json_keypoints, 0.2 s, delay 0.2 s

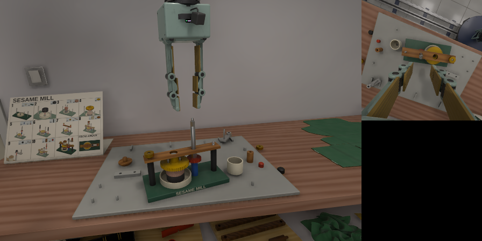R 425 -610 257, 0 1 -100, -23 97 1, 50. Base. Camera -128 -547 372, 95 -7 -30, -10 -99 -6
{"arm": {"points": [424.9, -611.6, 376.8, 432.6, -644.3, 256.5, 416.4, -576.5, 257.2]}, "base": [0.0, 0.0, 0.000]}

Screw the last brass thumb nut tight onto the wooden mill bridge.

{"arm": {"points": [458.4, -683.3, 364.8, 476.5, -713.2, 244.8, 441.2, -652.9, 244.8]}, "base": [0.0, -0.2, 0.000]}
